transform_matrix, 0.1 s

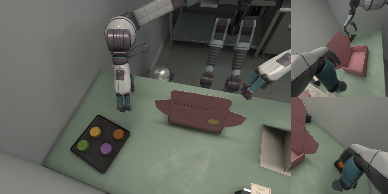R 764 -419 1041, -1 -2 -100, 99 17 -1, 78, tips 21 9 153, 30 107 154, 6 107 154. L 630 60 1092, 10 -10 -99, -70 70 -14, 70, tips 21 -13 153, 30 -103 154, 6 -103 154. Base. Camera 1103 -132 1654, -49 -30 -82, -33 93 -14
right matrix: -0.167 0.986 -0.011 0.764 0.986 0.166 -0.016 -0.419 -0.014 -0.013 -1.000 1.041; gripper: 0.078; thumb: 0.021 0.009 0.153; index: 0.030 0.107 0.154; middle: 0.006 0.107 0.154
left matrix: -0.708 -0.700 0.095 0.630 -0.706 0.701 -0.097 0.060 0.001 -0.136 -0.991 1.092; gripper: 0.070; thumb: 0.021 -0.013 0.153; index: 0.030 -0.103 0.154; middle: 0.006 -0.103 0.154
base: 0.000 0.000 0.000

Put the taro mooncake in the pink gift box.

right matrix: -0.192 0.981 0.004 0.827 0.978 0.191 -0.081 -0.443 -0.080 -0.011 -0.997 1.033
left matrix: -0.708 -0.700 0.094 0.632 -0.706 0.701 -0.097 0.060 0.002 -0.135 -0.991 1.091; middle: 0.006 -0.104 0.154
base: 0.000 0.000 0.001
